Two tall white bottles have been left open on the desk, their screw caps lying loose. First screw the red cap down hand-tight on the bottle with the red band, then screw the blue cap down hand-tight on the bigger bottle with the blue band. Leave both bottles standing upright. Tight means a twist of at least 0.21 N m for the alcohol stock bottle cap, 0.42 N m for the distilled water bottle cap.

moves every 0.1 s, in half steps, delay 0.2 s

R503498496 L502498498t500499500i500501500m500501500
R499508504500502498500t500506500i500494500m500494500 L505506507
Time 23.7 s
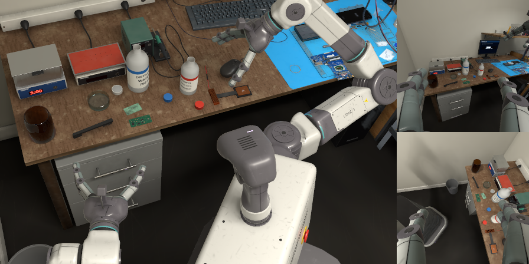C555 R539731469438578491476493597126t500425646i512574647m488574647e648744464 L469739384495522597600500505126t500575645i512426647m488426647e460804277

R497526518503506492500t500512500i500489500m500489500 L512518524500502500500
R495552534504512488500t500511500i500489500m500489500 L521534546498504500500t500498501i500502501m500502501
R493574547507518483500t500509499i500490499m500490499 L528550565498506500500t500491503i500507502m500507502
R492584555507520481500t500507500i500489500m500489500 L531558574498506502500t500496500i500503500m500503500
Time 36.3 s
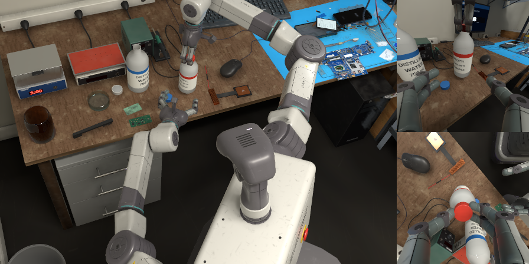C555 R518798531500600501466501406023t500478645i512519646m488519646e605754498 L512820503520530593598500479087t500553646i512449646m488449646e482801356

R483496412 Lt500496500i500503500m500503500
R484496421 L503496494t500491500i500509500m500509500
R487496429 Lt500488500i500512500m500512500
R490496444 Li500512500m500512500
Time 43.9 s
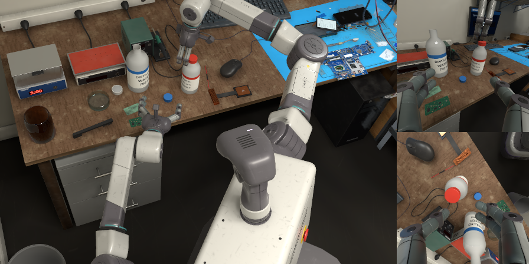C555 R513799535492599513493512401045t500468645i512530646m488530646e606752498 L491810488508530595600500492101t500560646i512441647m488441647e469804340

R472512471522394487500 L436472472500486500500
R470522473519396485500t500501500 L453480479502490500500
R470536473511396479500 L466484485502494500500
R470560473500400476500e453556515 L483490491
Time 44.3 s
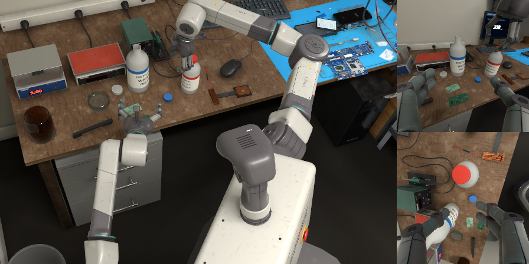C555 R506802530487597521565524428048t500467646i512531646m488531646e606753498 L476804482498529596600500502101t500560646i512441647m488441647e466804334

R471580479490412474500t500501500e443564514
R480586487483442479500 L502496498
R493580493482474485500
R501562496485492490500
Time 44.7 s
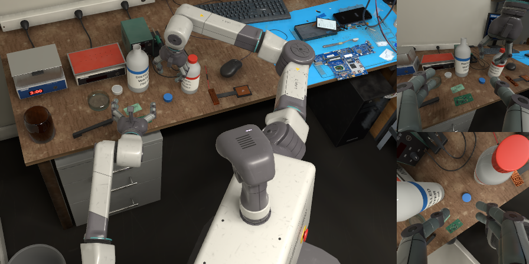C555 R500818526494599509598507479047t500467646i512531646m488531646e596764500 L474804481497529596600499503101t500560646i512441647m488441647e465803333

R500540498491498493500
R500520498494500497500
hold
R503496496
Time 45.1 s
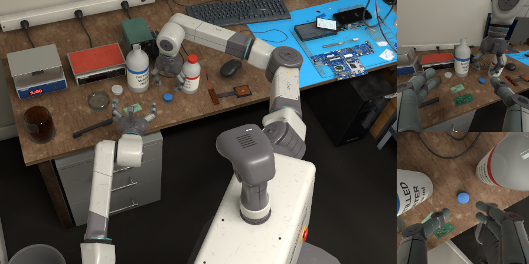C555 R500829525500600500599500483047t500468646i512531646m488531646e592769500 L474804481497529596600499503101t500560646i512441647m488441647e465804333

R503496496
hold
hold
hold
R502494498
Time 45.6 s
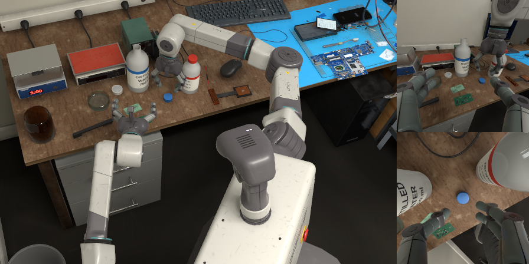C555 R501829525500600500598500483047t500468646i512531646m488531646e592769500 L474804481497529596600499503101t500560646i512441647m488441647e465804333

hold
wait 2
R500512498
R500530498t500504499i500498500m500498500
R502550500t500502500
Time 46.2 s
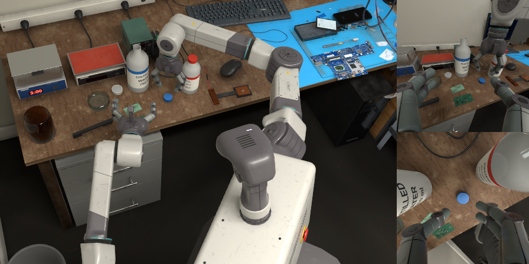C555 R501830525500600500598500483047t500468646i512531646m488531646e592769500 L474804481497529596600500503101t500560646i512441647m488441647e465804333

R502558502t500502499
R502558500t500505499i500496500m500496500
R502544498t500504500
R502528498t500503501i500496501m500496501 L501496496
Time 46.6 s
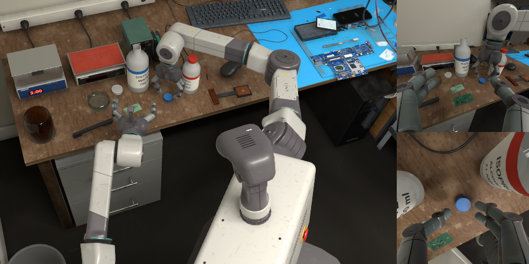C555 R501842526500600500598500483041t500471645i512529646m488529646e591773500 L474804481497529596600499503101t500560646i512441647m488441647e465804333

R502514498t500503501i500496501m500496501
R500504498t500504500i500495500m500496500
Rt500505500i500494500m500494500
Rt500505500i500494500m500494500
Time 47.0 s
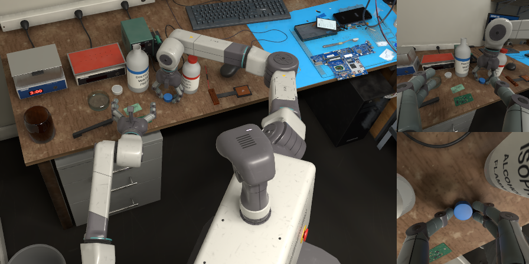C555 R501846526500600500598500483032t500476645i512525647m488525647e591774500 L474804481497529596600500503101t500560646i512441647m488441647e465804333

Rt500499500i500499500m500495500
Rt500501499i500498499m500499499
Rt500506498i500495498m500496498
R500496498502500500500i500495499m500496499
R500476498t500502500i500499500m500499500
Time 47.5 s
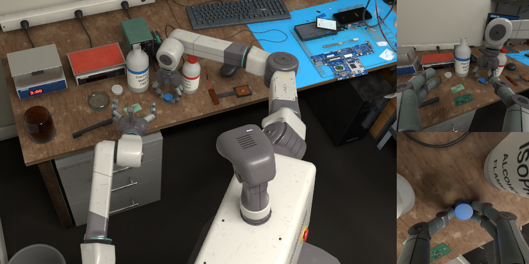C555 R501846526500600500598500483028t500477645i512523647m488521647e590774500 L474804481497529596600499503101t500560646i512441647m488441647e465804333

R502448498t500504499i500497499m500497499
R502416498t500517494i500487496m500487496
R501398496500498500500t500528487i500478492m500478492
R498390498500490500500t500531484i500475490m500476490
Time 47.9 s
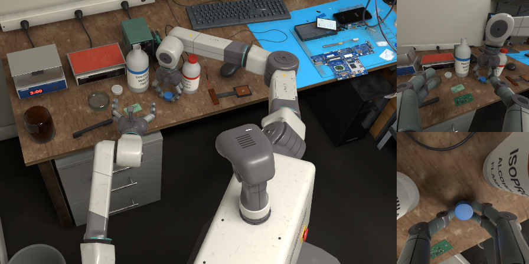C555 R501840526500600501598500483027t500478645i512523646m488521646e592771500 L474804481497529596600499503101t500560646i512441647m488441647e465804333

R496392499498476500500i500474490m500475490
R493392503498454498500
R489392504500434498500
R487396508500418500500
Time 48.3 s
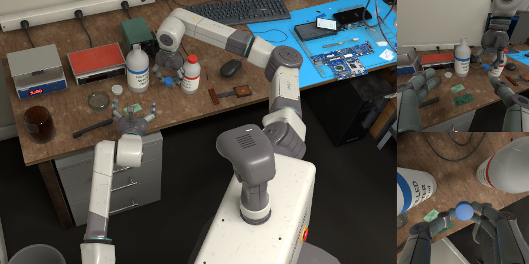C555 R500817526500600500600500495023t500480644i512522646m488520646e590768501 L474804481497529596600499503101t500560646i512441647m488441647e465804333

R484400510500406500500
R482408511500400500500
R476420514500400500500e445480504 L502498500
R469434519500398500500e441470503 L501504518
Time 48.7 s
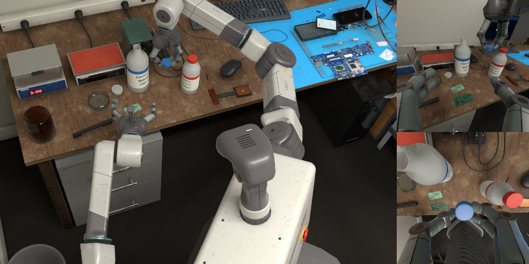C555 R497796529500600500583500555023t500480644i512522646m488520646e581766502 L474804481497529596600500503101t500560646i512441647m488441647e465804333

R464450527502398500500e439466501 L500510542
R452468535502396500500e430472497 L497518570e528478569
R448486538502400500500 L497524588e539466587
R448496537502408500500 L499526589e543458590
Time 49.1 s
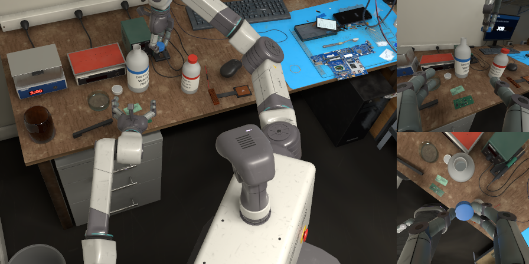C555 R489783534500600500523500597023t500480644i512522646m488520646e569759502 L473806488497529596600499503101t500560646i512441647m488441647e468801341

R455498531502420500500 L498518577502498502500
R466498521502438500500 L497514556
R478496513502458500500 L498508536
R489496506502478500500 L500502514
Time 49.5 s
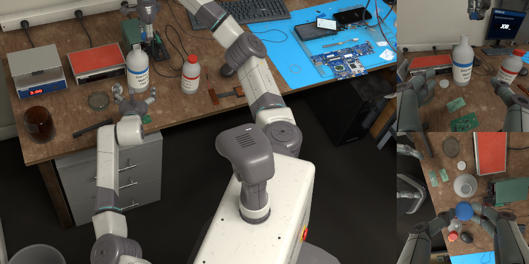C555 R478783542501600500461500592023t500480644i512522646m488520646e556756500 L473812507497529596600500503101t500560646i512441647m488441647e477793357

L504498501
hold
hold
hold
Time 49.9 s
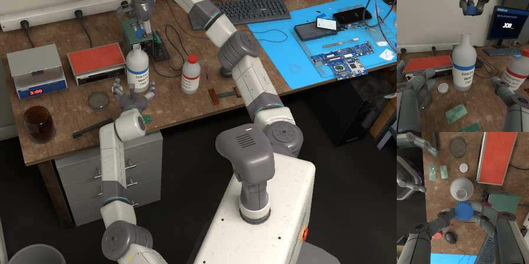C555 R476783544500600501448500586023t500480644i512522646m488520646e554755499 L472813511497529596600500503101t500560646i512441647m488441647e480792360

hold
L505494493
R503496494 L505492491
hold
hold
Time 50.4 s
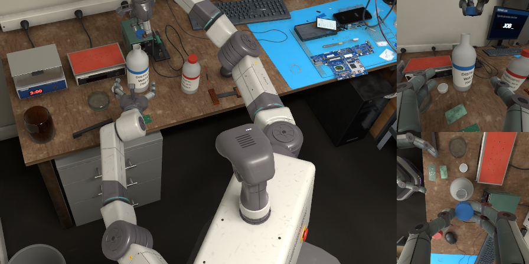C555 R476783544500600501448500586023t500480644i512522646m488520646e554755499 L472813510497529596600500504101t500560646i512441647m488441647e480792360

hold
R495504491
R490512486
R485522481
R485526481
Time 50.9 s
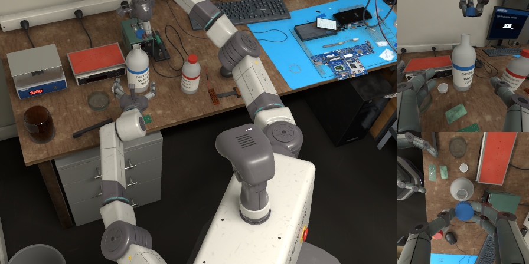C555 R475784543500600501448500586023t500480644i512522646m488520646e554756499 L472812510497529596600500504101t500560646i512441647m488441647e479792360

R490524486
R497520491
R503518494
R503518496
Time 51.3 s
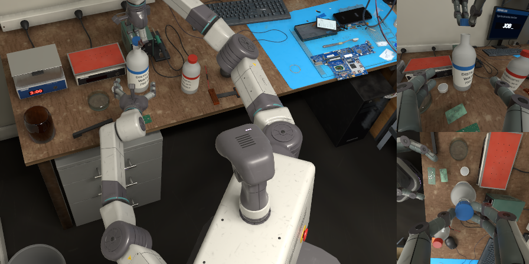C555 R472790541500600501448500586023t500480644i512522646m488520646e554758499 L472813510497529596600500504101t500560646i512441647m488441647e479792360

R500516498
R501514496
R503512496
R503508496
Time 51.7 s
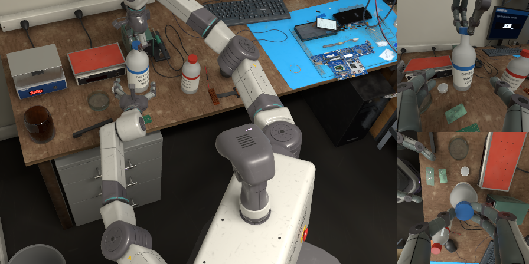C555 R473794541500600501448500586023t500480644i512522646m488520646e554760499 L472812510497529596600500504101t500560646i512441647m488441647e479792360

R503504496
hold
hold
R501502496498526500500
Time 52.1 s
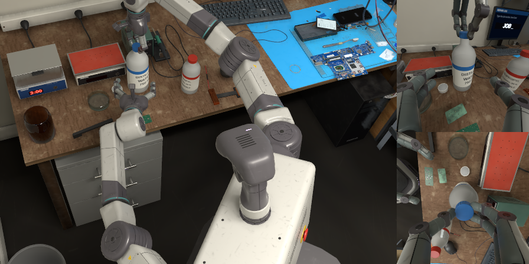C555 R473796540500600501449499586023t500480644i512522646m488520646e555761499 L472812510497529596600500504101t500560646i512441647m488441647e479792360

R501502496498556500500
R501502496500584500500
R501502496500602500500
R501502496500610500500
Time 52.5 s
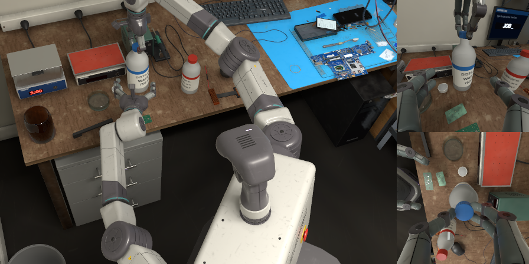C555 R472796540500600500472500596023t500480644i512522646m488520646e555761499 L472813510497529596600500504101t500560646i512441647m488441647e479792360

R499502496498610500500
R499502496498610500500
R501502496500610500500
R500502498500614500500
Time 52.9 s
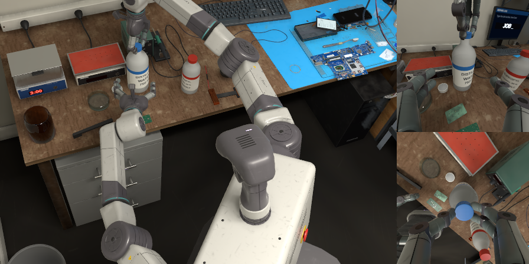C555 R472796540500600500548500587023t500480644i512522646m488520646e554762499 L472813510497529596600500504101t500560646i512441647m488441647e479792360

R500502498500612500500
R500502498500610500500
R500502498500610500500t500529486i500474489m500475489
R500502498500610500500
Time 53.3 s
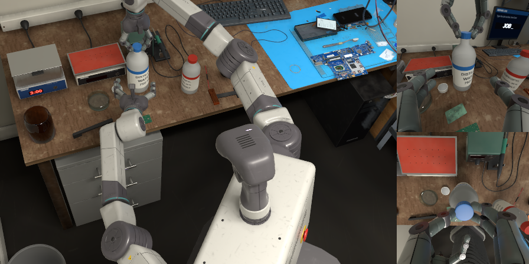C555 R472796540500600501597500524023t500480644i512522646m488520646e553763499 L472813510497529596600500504101t500560646i512441647m488441647e479792360

R502502498500612502500
R502502498500612502500e486514496
R502502498500612500500
R502502498500612500500
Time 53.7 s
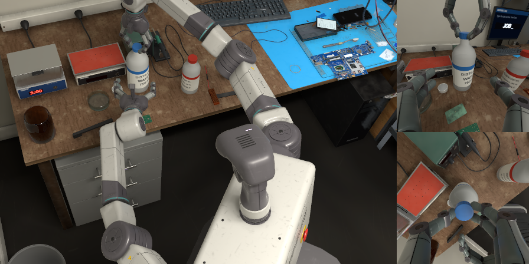C555 R471797541500600501585500447023t500480645i512521646m488519646e552764498 L472812510497529596600500504101t500560646i512441647m488441647e479792360

R502502498500612500500
R502502498500610500500
R503502496500608500500
R503502496500590500500
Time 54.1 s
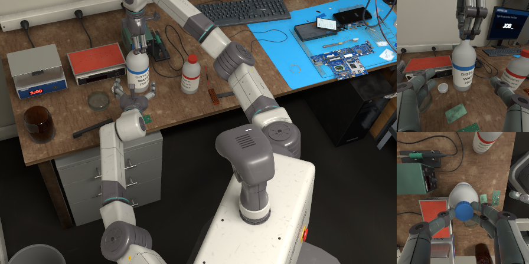C555 R472797541500600500520500402023t500480645i512521646m488519646e551765498 L472812510497529596600500504101t500560646i512441647m488441647e479792360

R503502496500568500500
R503502496500538500500
hold
R501502496502504498500
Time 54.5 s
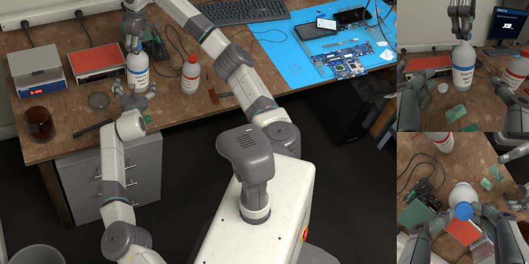C555 R472797541500600500463500407023t500480645i512521646m488519646e551766498 L472812510497529596600500504101t500560646i512441647m488441647e479792360

hold
hold
R503486496500500500500
R501470494 L505496495
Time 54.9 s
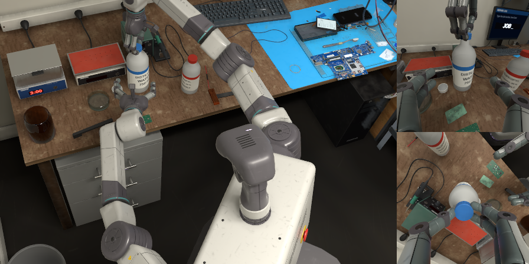C555 R472797541500600501460501408023t500480645i512521646m488519646e551766498 L472812510497529596600500504101t500560646i512441647m488441647e479792360

R501452478
R504442458e502480502 L505492491500500500500
R505452438e516486504 L506492489
R506472424e521488507
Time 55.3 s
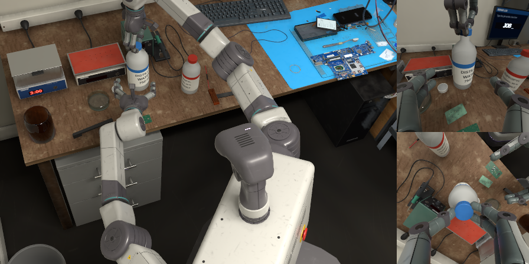C555 R472792539500600501460501408023t500480645i512521646m488519646e552764498 L472813511497529596600500504101t500560646i512441647m488441647e479792360

R504490420e523492508 L505496493498500500500
R502494421e521492505 L505498493t500495500i500502500m500502500
R503492430e516488504 Lt500489500i500508500m500507500
R503492438e510486503 Lt500487500i500512500m500511500
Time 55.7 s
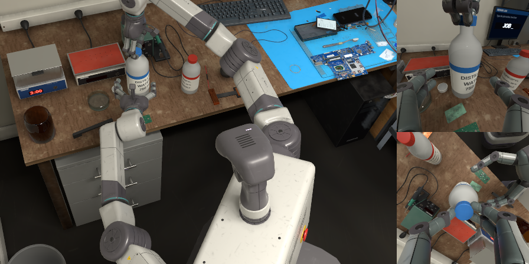C555 R473788524500600501460501408023t500480645i512521646m488519646e559762500 L473813510497530595600500503101t500560646i512441647m488441647e479792359

R503492452e504494501 L505494493t500492500i500512500m500511500
R501492466 Lt500496500i500512500m500511500
R503492480 Lt500497500i500512500m500511500
Lt500509500i500501500m500511500
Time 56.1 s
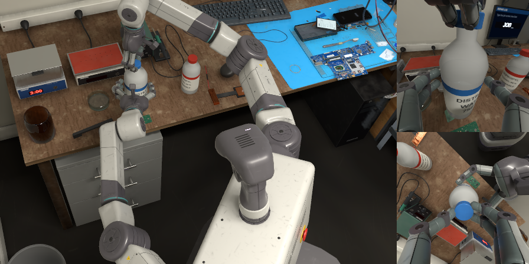C555 R473788513500600501460501408023t500480645i512521646m488519646e561760501 L473813510497530595600500503078t500548646i512454647m488453647e479792359

R501492496 Lt500499500i500503500m500503500
Lt500482499i500512499m500509499
Lt500467495i500523496m500520496
Lt500467494i500526495m500525495
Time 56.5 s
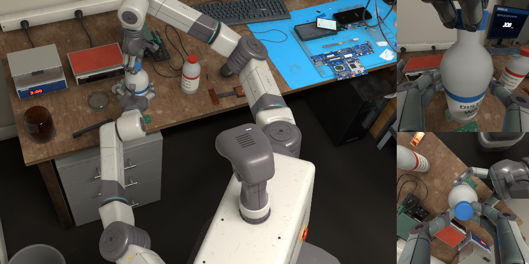C555 R473788512500600501460501408023t500480645i512521646m488519646e561761501 L473813510497530595600500503074t500551646i512458647m488460647e479792359

Lt500465492i500531493m500531493
Lt500465492i500531493m500531493
hold
Lt500466492m500527493
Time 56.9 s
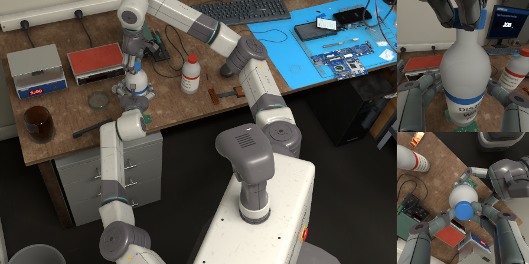C555 R473788511500600501460501408023t500480645i512521646m488519646e561761501 L473813510497530595600500503063t500544645i512464646m488464646e479792359

hold
hold
R503492496500522500500
R503492496500544500500e500490500
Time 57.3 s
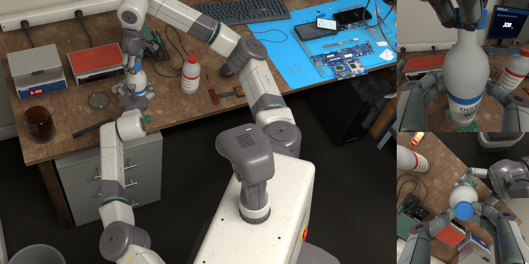C555 R473788511500600500460501408023t500480645i512521646m488519646e561761501 L473813510497530595600500503059t500542645i512466646m488466646e479792359

R503492496500556502500e502490500
R502492498500560502500e498494500
R503492496500558500500
R503492496500554500500
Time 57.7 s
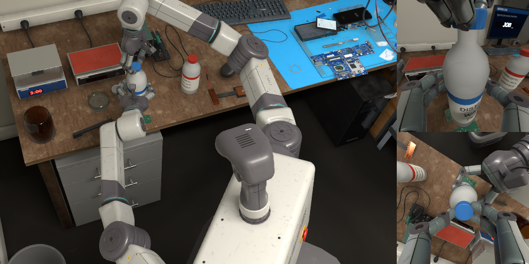C555 R473788511500600500433500425023t500480645i512521646m488519646e562759501 L473813510497530595600500503059t500542645i512466646m488466647e479792359

R503492496502550500500
R503494496502546500500
R503492496500540500500
R502492498500536502500
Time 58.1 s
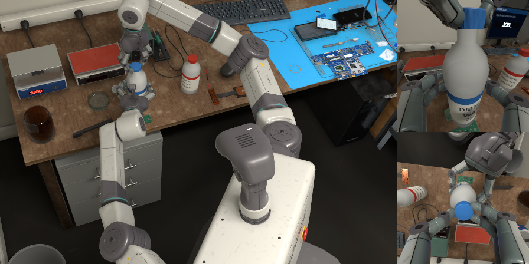C555 R473788511500600501411501455023t500480645i512521646m488519646e562759501 L473813510498530595600500502059t500542645i512465647m488466647e479792359

R502492498500532502500
R503492496500528500500
R501492496500518500500
hold
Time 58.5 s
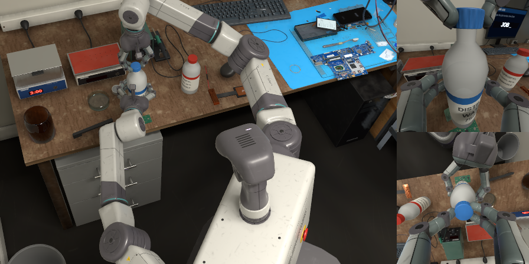C555 R474788511500600500403500476023t500480645i512521646m488519646e562760501 L473813509499530595600500501059t500541645i512465647m488465647e479792359

hold
hold
Lt500484498i500515497m500514497
Lt500501500i500501500m500501500
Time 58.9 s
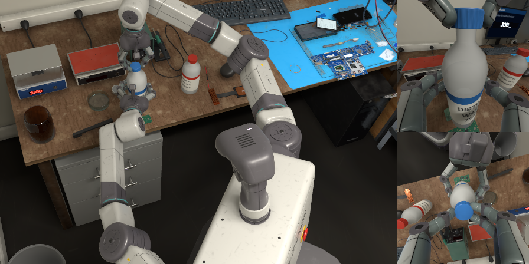C555 R474788511500600500402500479023t500480645i512521646m488519646e562760501 L473813509499530595600500501059t500541645i512465647m488465647e479792359

Li500499500m500499500
Lt500501500i500499500m500499500
R503492496502506500500 Lt500500501i500499500
Lt500501500i500498500m500499500
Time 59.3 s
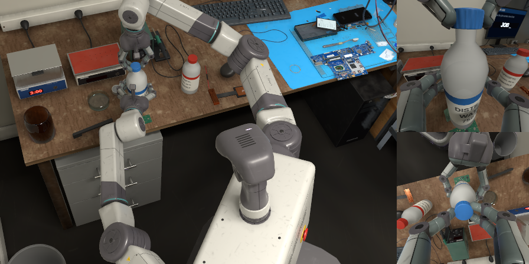C555 R473788511500600500402500480023t500480645i512521646m488519646e562760501 L473813509498530595600500502066t500544645i512462647m488462647e479792359

Lt500506500i500490499m500491499
R501492496500500500500 Lt500509500i500487499m500487499
Lt500509500i500491499
Lt500502500i500497499m500496499
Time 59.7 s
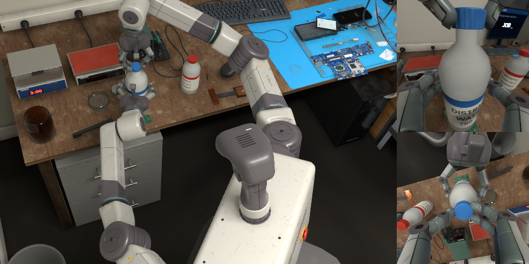C555 R474788511500600500402500482023t500480645i512521646m488519646e562760501 L473813510497530595600500503075t500549645i512456647m488456647e479792359

R501492506500498500500 Lt500502500i500496500m500497500
R501492522500496500500 L505490493t500507500i500491500m500493500
R501494545500492500500 Lt500509500i500489500m500490500
R500494567500490500500 L503492494t500506500
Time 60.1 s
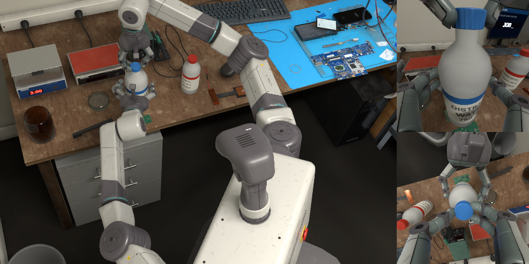C555 R473788513500600500402500481023t500480645i512521646m488519646e562760501 L473813510497530595600500503089t500555645i512449647m488448647e479792359

R498494581500488502500
R495492582502488502500
R496498576502488500500
R498508568500488500500
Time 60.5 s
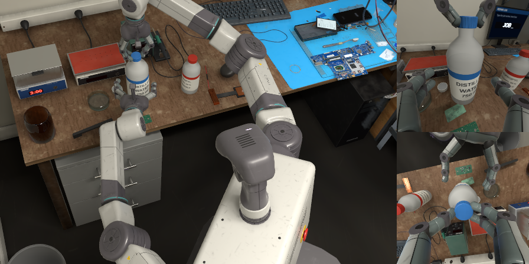C555 R473789528500600499403500474023t500480645i512521646m488519646e558758500 L473812510497530595600500503105t500562645i512439647m488440647e479791359

R501522549502492500500
R501530520
R502528502
R503514496
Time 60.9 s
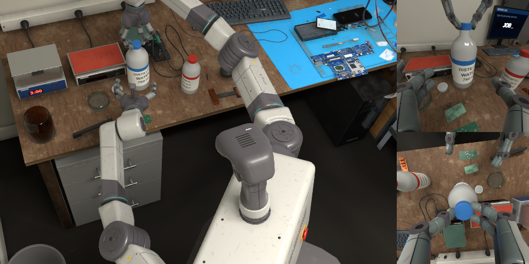C555 R472793541500600499405500467023t500480645i512521646m488519646e554757499 L473812510497530595600500503106t500562645i512439646m488439647e478791359

hold
hold
R501498496
hold
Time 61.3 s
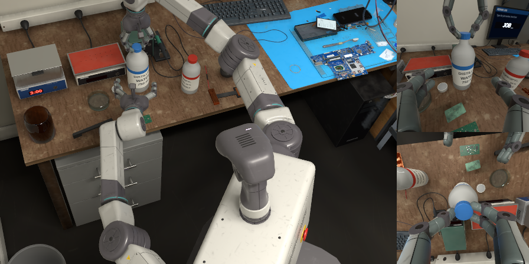C555 R472797541500600500405500467023t500480645i512521646m488519646e555759499 L473812510497530595600500503106t500562645i512439646m488439647e478791359

hold
R501500496t500516494i500487496m500488496
Rt500501500i500499500m500499500
Rt500499500i500501500m500501500
